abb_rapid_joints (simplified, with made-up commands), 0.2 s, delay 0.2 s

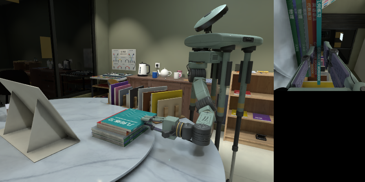R joints -59 63 40 36 55 95 -2, 823 297 71, 52 -85 -1, 1 -1 100, 21. Torso joints 598. Base. Camera 1203 956 379, -44 -88 -21, -90 45 1
MoveAbsJ [-59.1,62.9,40.1,36.4,55.3,95.0,-2.2], v10, fine, tool0;
g_MoveTo 20.8;
Set_torso [598.2];
Set_base [0.0,0.0,0.0];

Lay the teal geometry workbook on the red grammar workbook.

MoveAbsJ [-61.8,64.6,41.7,39.6,57.4,95.0,-5.4], v80, fine, tool0;
Set_base [0.0,0.2,0.0];
